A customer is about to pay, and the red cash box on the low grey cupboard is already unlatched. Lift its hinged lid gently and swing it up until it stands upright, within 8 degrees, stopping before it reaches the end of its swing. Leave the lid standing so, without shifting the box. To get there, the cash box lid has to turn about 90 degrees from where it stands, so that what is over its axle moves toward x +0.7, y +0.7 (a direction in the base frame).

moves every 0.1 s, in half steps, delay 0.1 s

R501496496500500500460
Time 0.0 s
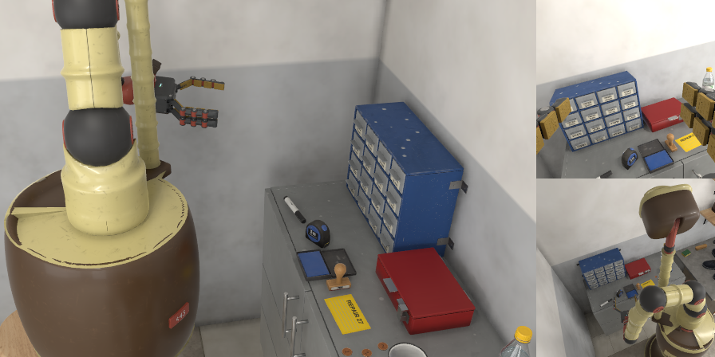C533 R477670602599509494493513401132e413564574

R491492496499500504460
R476482495500502510460
R453468490500504518500
R428454483501508527500
R409444475501508533460
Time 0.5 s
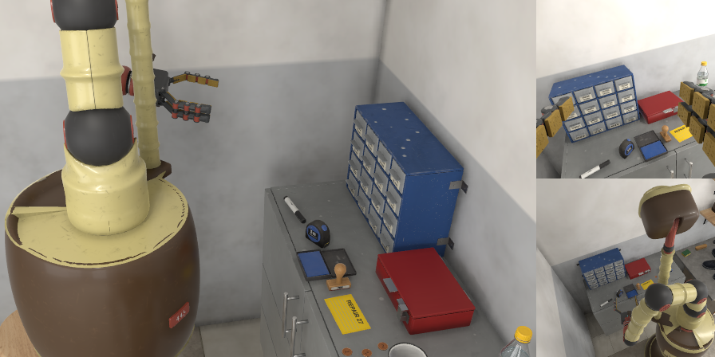C533 R470666601598518493491512401124e411559569

R400442470501510535460
R402444462501510535460
R404444458501510535460
R408444449501510533460
R412442441501510533460
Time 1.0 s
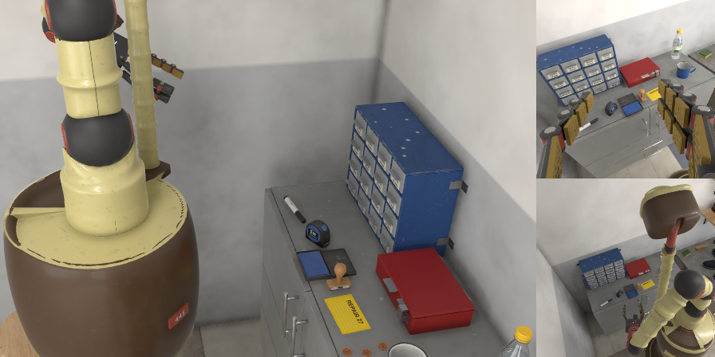C533 R445652593588546487481509402079e410541543

R418440432501508535460
R425438428503506537460
R437436420501506537460
R448432412500504539460
R459428410500500539462
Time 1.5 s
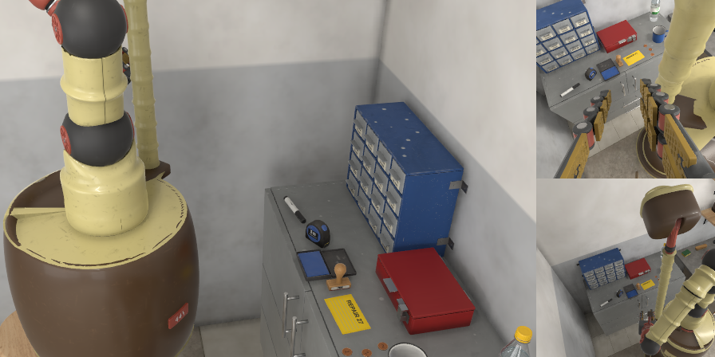C533 R425636573567573486476503403029e425531506

R470426406498496538500
R480426406498494538500
R488424406499492536500
R499424404499490535500
R509424404500490533500
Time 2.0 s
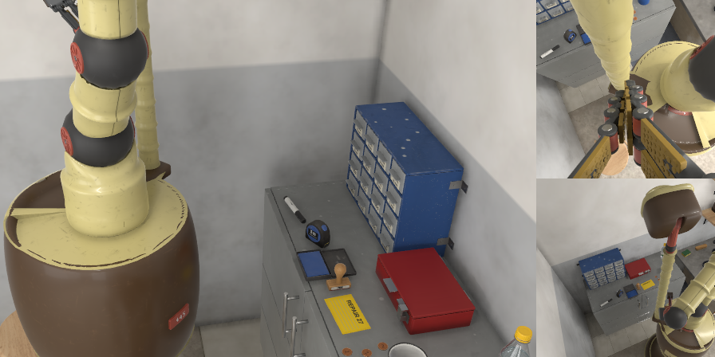C533 R420617549540591491483497401000e449538471

R521430404498488528500
R532436404499486524500
R548452406499486516500
R563470411496488507500
R572496427495490497500
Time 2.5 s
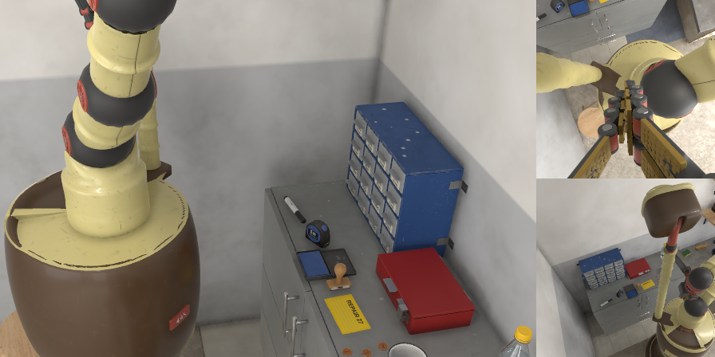C533 R430605528523597496496496400000e458554443

R572516447495492487500
R571532463494494480500
R579546475495498476500
R587556485495500473500
R591566492496500471500
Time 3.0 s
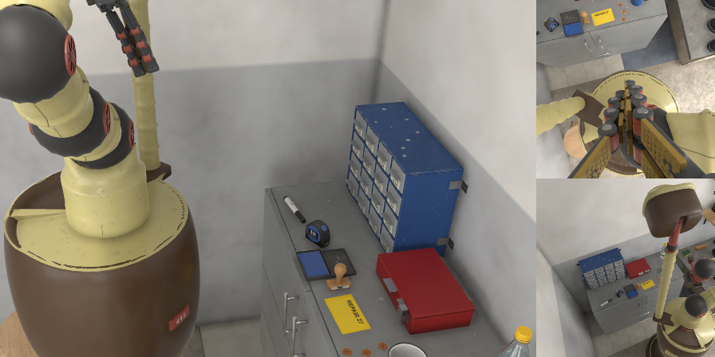C533 R451614516536593494500493400000e422569420

R594570499496500469500
R593576505498502469500
R591578512500502469500
R591582514500504471500
R587582516501504476500
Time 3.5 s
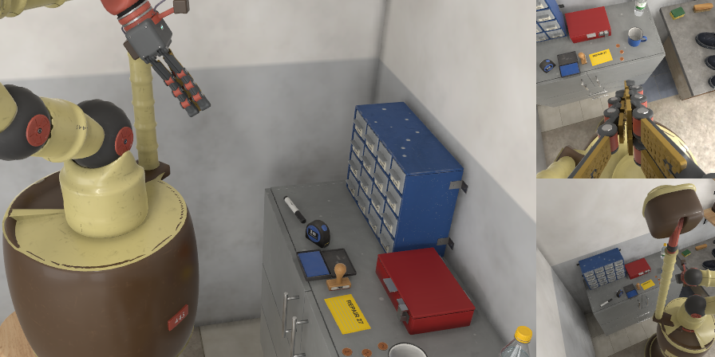C533 R472632518555583491497492400000e391568429

R583584513502506480500
R579586514504508482500
R575590513503508486500
R575592513502508490500
R573592513503508495500
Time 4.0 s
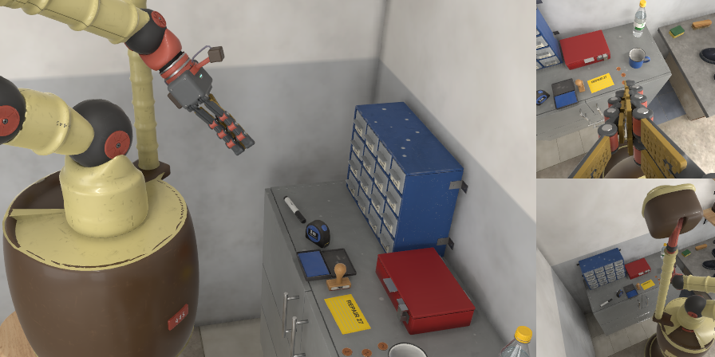C533 R493654521565575487488493401000e384556459

R571594512505508497500
R567596512504506499500
R565596511502506500500
R563596513502506500500
R562596517502506500500
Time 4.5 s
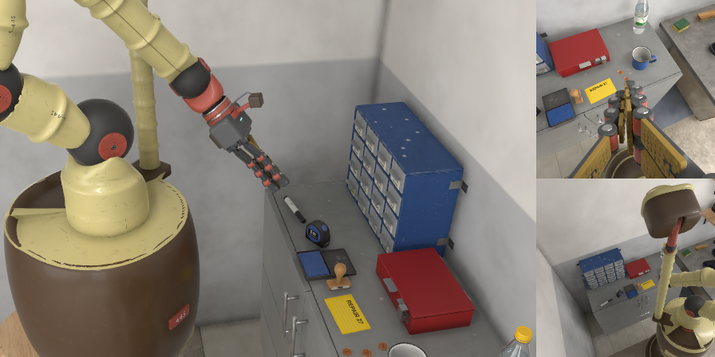C533 R511678525564575483481494402000e405552491

R562596519502504498500
R561594521504502499500
R561592523
R560592524
R558588526
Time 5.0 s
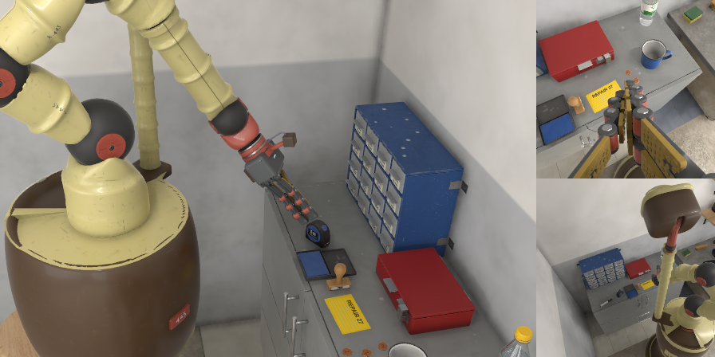C533 R528703531562576482478495403000e429566508

R552582525503496496500
R550578524503494496500
R552582525501492496500
R556584528501492494500
R556588528503492495500
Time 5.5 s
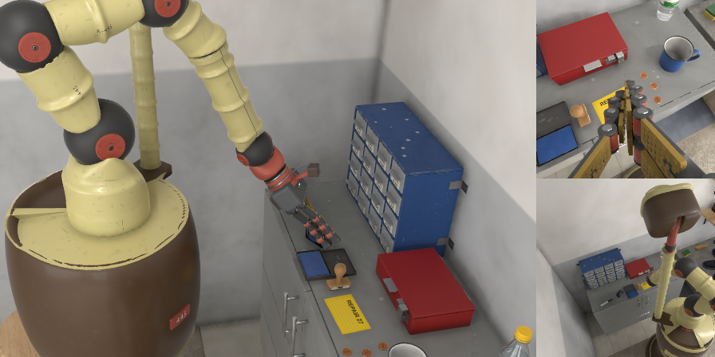C533 R545727539565575485481496402000e457584525

R558592528503490495500
R558594526503488495500
R557594522504488493500
R556592517504488493500
R548586514503488495500
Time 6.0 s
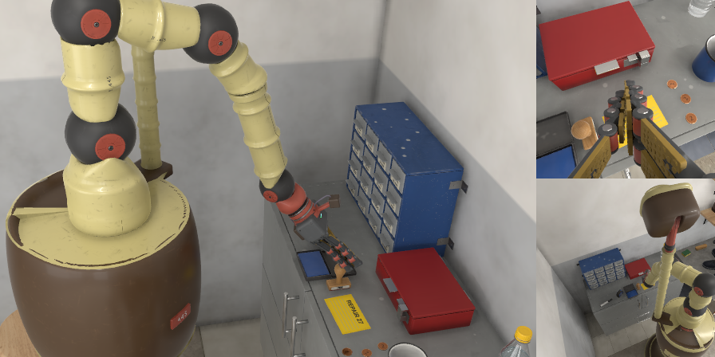C533 R561751545569572491490498401000e477606533

R535564509505490497500e550568506
R520540504505492497500e544540507
R506516501e527518506
R498504498e512510502
Re504504501
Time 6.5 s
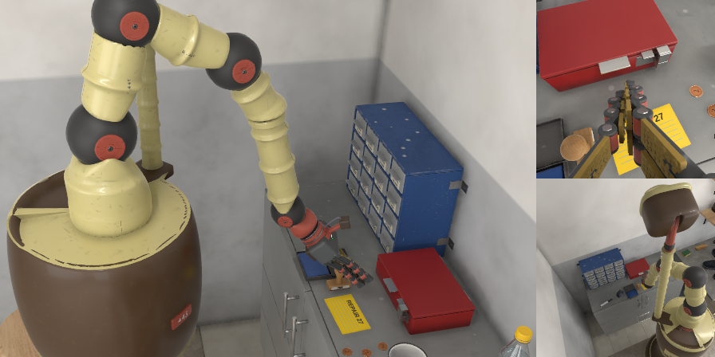C533 R567762547571571497495500400000e484615534

hold
hold
hold
R498496500
R496494499
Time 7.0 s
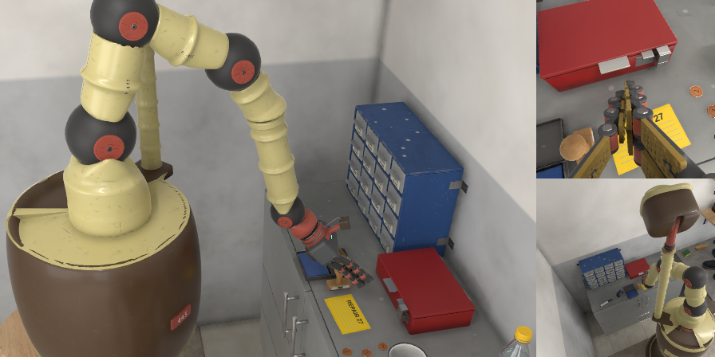C533 R567762547571571497495500400000e484615534

hold
hold
hold
R502504502
R509512508e522518513
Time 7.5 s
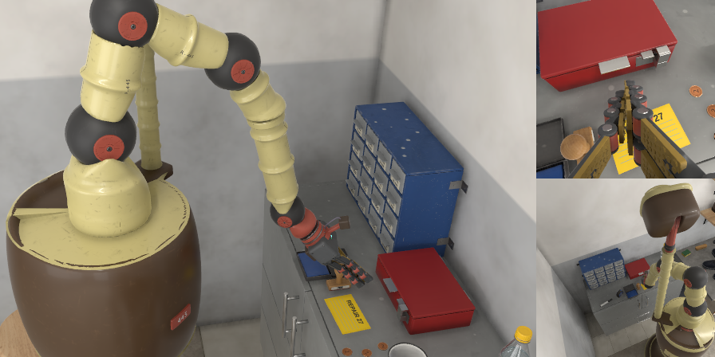C533 R567761547571571497495500400000e484615534

R518524512
R527534516
R532540515
R532538513
R527530508
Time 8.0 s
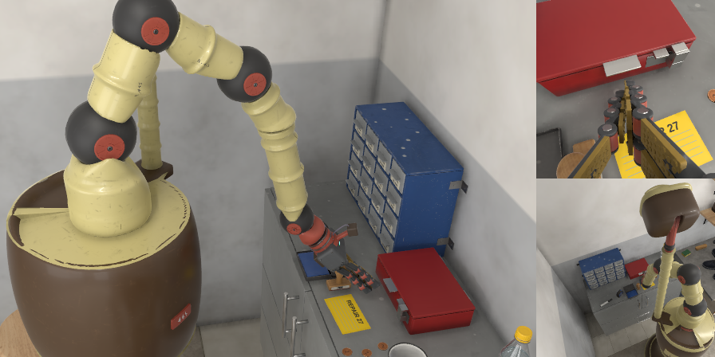C533 R574770550570571497495500400000e490622537

R522522504
R516512503
R512506502
R508494502
R505480503
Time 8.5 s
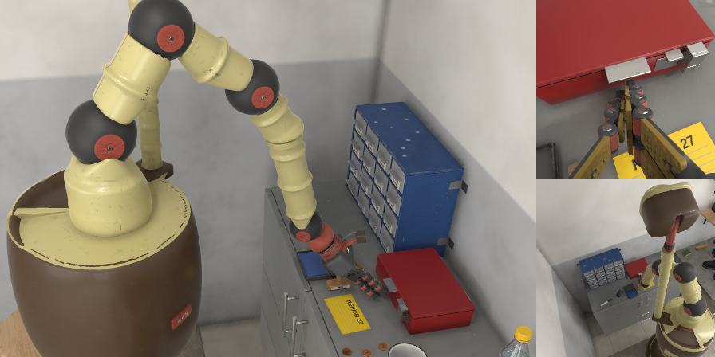C533 R579776552570571497495500400000e494630538

R502468502498500500500
R500460500
R504448501
R510438502
R516432503500500498500
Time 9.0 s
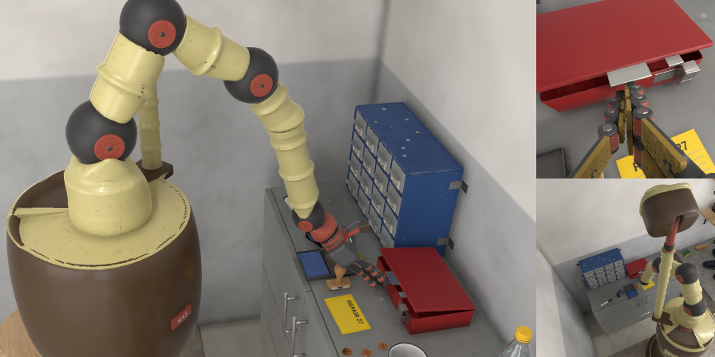C533 R580767552570571496495500400000e493623538

R520432504
R522434504
R527436506
R531436506500500498500
R533440507
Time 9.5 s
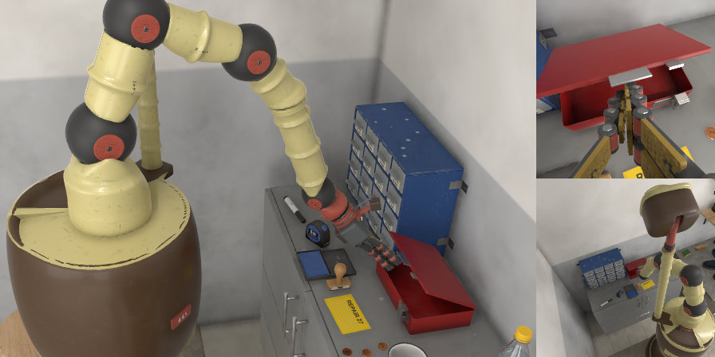C533 R586751554571570496495500400000e492611536

R539442508
R541446508498500498500
R545450509
R547454510501500496500
R551458510501500496500
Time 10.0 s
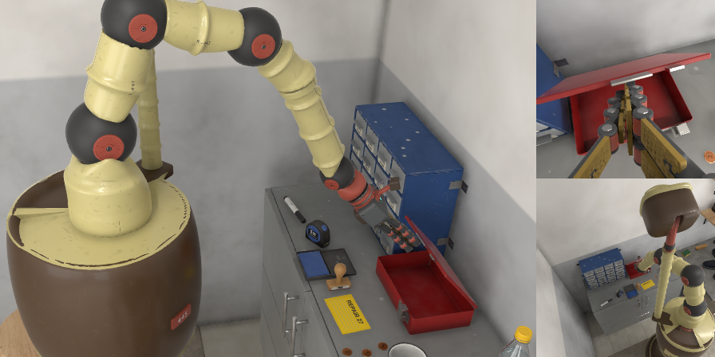C533 R597738556572569496495500400000e493603536

R551462510
R555466511499500496500
R557470512
R553478511501500496500
R549480510
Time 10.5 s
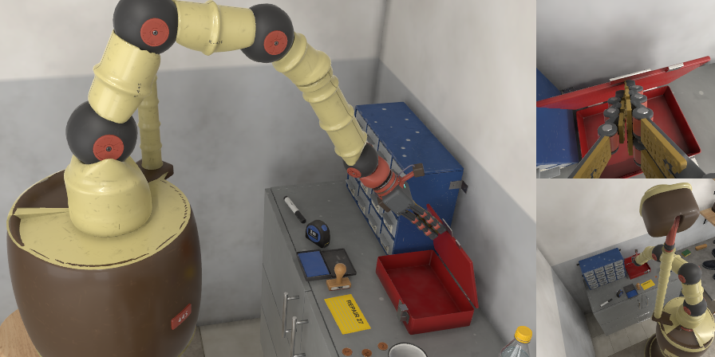C533 R613730559574567496495500400000e500602537

R537488508
R531488506499500496500
R522494504
R516494503
R508494502
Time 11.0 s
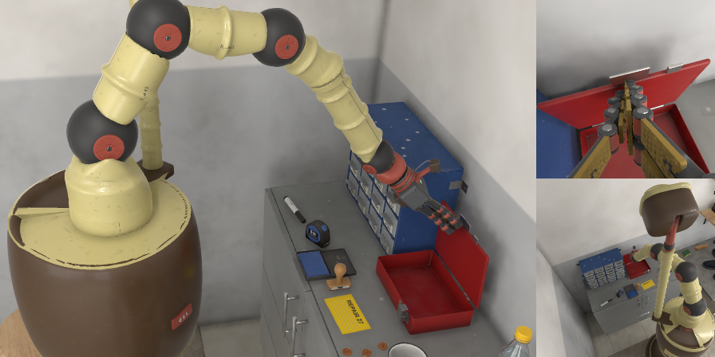C533 R621729561575566496495499400000e504604538

R500494498
hold
hold
R496496499
hold
R496496499
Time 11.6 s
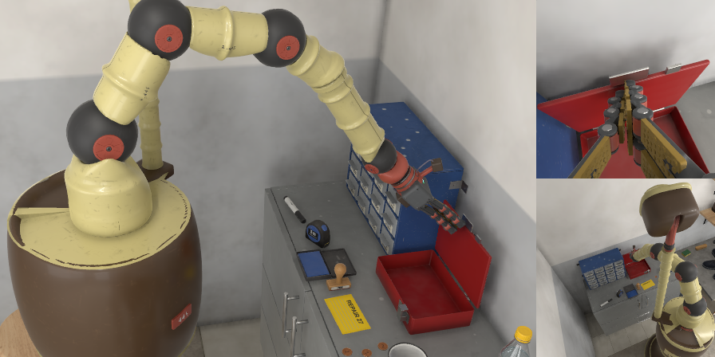C533 R622729561575566496495499400000e505604538

R494494499
hold
hold
hold
R486490499500500500540
R473484501500500500540
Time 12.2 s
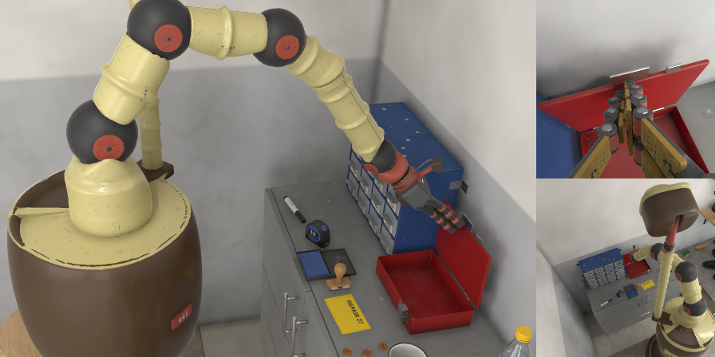C533 R622728561575566496495499400000e505604538

R453472503500500500540
R434464503500500500540
R424456503500500500540
R422454503500500500540
R424456503500500500540
